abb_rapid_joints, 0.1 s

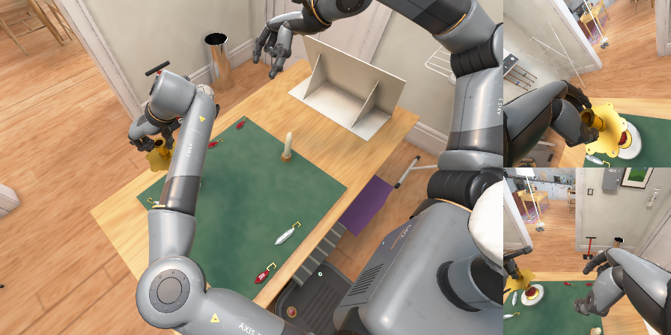R joints 121 80 -85 88 -76 75 -110, 573 -134 421, 12 47 -88, 93 -37 -7, 33, tips 17 13 123, 27 80 125, 6 44 75, -13 40 67. L joints 96 44 -72 76 64 -98 89, 714 144 256, 0 -1 -100, -75 -66 1, 40, tips 17 -19 123, 26 -75 124, 6 -75 124, -13 -40 67. Torso joints 584. Camera 240 243 762, 39 -37 -84, -72 -70 -3
T_ROB_R: MoveAbsJ [121.3,79.9,-84.8,88.3,-75.8,74.7,-110.5], vmax, fine, tool0;
T_ROB_R: g_MoveTo 32.9;
T_ROB_R: Set_thumb [16.8,12.6,123.2];
T_ROB_R: Set_index [26.6,80.2,125.2];
T_ROB_R: Set_middle [5.6,43.8,74.6];
T_ROB_R: Set_ring [-13.1,40.2,66.5];
T_ROB_L: MoveAbsJ [95.6,43.8,-72.1,75.6,64.0,-97.9,88.6], vmax, fine, tool0;
T_ROB_L: g_MoveTo 39.6;
T_ROB_L: Set_thumb [16.8,-18.8,123.3];
T_ROB_L: Set_index [26.1,-75.1,124.4];
T_ROB_L: Set_middle [5.6,-74.8,124.3];
T_ROB_L: Set_ring [-13.1,-40.4,66.8];
Set_torso [583.8];

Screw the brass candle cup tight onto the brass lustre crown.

T_ROB_R: Set_thumb [16.8,12.3,123.3];
T_ROB_R: Set_index [26.3,80.4,125.2];
T_ROB_R: Set_middle [5.6,43.9,74.3];
T_ROB_R: Set_ring [-13.3,40.2,66.1];
T_ROB_L: MoveAbsJ [98.9,31.8,-73.9,57.8,64.2,-110.7,104.8], vmax, fine, tool0;
T_ROB_L: Set_thumb [16.8,-19.1,123.3];
T_ROB_L: Set_index [26.3,-75.1,124.3];
T_ROB_L: Set_middle [5.6,-75.3,124.4];
T_ROB_L: Set_ring [-13.3,-40.7,66.4];
